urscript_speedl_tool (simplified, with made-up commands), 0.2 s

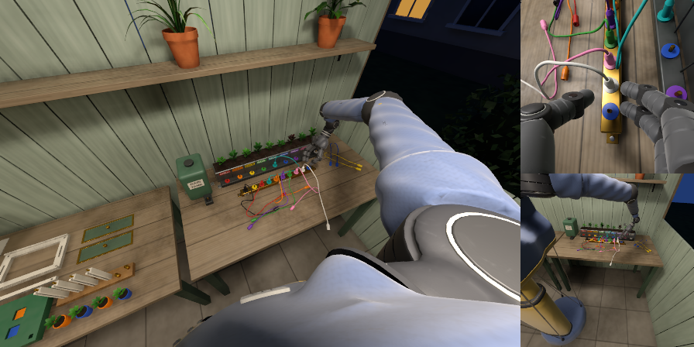R 315 799 810, -44 81 -39, -36 23 90, 35, tips 0 -29 176, 15 27 178, -15 29 178. Base. Camera 1735, 0 75 66, 100 0 0

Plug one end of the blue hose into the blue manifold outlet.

speedl(in_tool([0.049, -0.031, -0.131, 0.00, -0.03, -0.21]), a=5)
rq_move(196)
set_thumb([0.000, 0.000, 0.000])
set_index([0.000, 0.000, 0.000])
set_middle([0.000, 0.000, 0.000])
set_base([0.000, 0.000, 0.00])
